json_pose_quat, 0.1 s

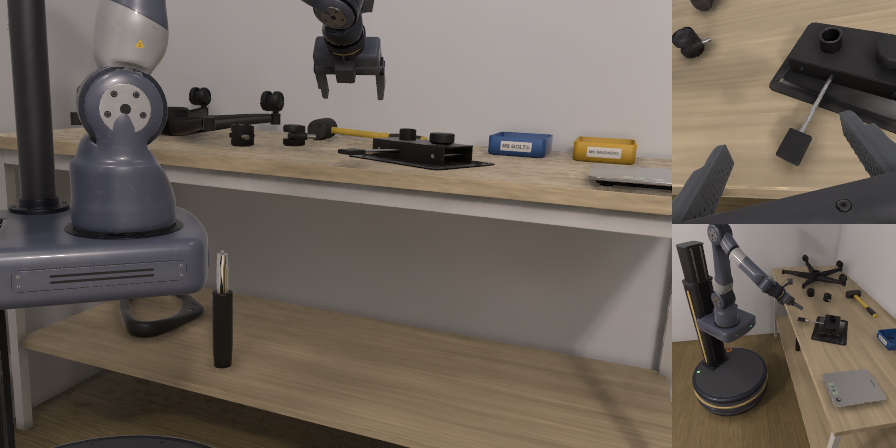R 478 158 940, 41 66 -63, 86 -51 1, 92. Camera 1 -962 956, 37 91 -21, 93 -37 3
{"arm": {"position": [0.478, 0.158, 0.940], "rotation": [0.208, -0.783, -0.447, -0.379], "gripper": 0.092}}

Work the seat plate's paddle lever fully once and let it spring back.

{"arm": {"position": [0.478, 0.159, 0.940], "gripper": 0.110}}
